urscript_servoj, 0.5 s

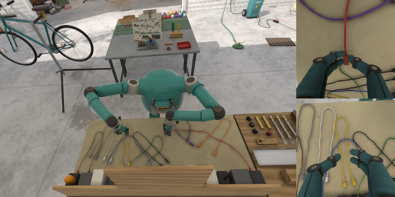R joints 114 92 -94 116 117 -87 -46, 372 -308 993, -22 6 -97, 1 100 6, 22, tips 0 -20 146, 12 18 147, -12 19 147. L joints 105 47 -83 127 89 -73 -62, 328 23 905, -1 -11 -99, 96 27 -4, 6, tips 0 13 145, 12 -9 146, -12 -10 146. Torso joints 449. Base. Camera 977 -1 2038, -67 -9 -74, -2 99 -10
servoj([1.9928, 1.6041, -1.6418, 2.0197, 2.0361, -1.5265, -0.7972]) # right
rq_move(212) # right
set_thumb([0.000, -0.020, 0.146]) # right
set_index([0.012, 0.018, 0.147]) # right
set_middle([-0.012, 0.019, 0.147]) # right
servoj([1.8297, 0.8272, -1.4465, 2.2145, 1.5598, -1.2756, -1.0823]) # left
rq_move(243) # left
set_thumb([0.000, 0.013, 0.145]) # left
set_index([0.012, -0.009, 0.146]) # left
set_middle([-0.012, -0.010, 0.146]) # left
set_torso([0.449])
set_base([0.000, 0.000, 0.0000])

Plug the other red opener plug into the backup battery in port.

servoj([1.9887, 1.6013, -1.6444, 2.0178, 2.0350, -1.5238, -0.7987]) # right
rq_move(211) # right
set_middle([-0.012, 0.019, 0.146]) # right
servoj([1.8162, 1.1151, -1.4154, 2.2583, 1.6083, -1.2935, -0.7103]) # left
rq_move(255) # left
set_thumb([0.000, 0.000, 0.139]) # left
set_index([0.012, 0.001, 0.142]) # left
set_middle([-0.012, 0.002, 0.141]) # left
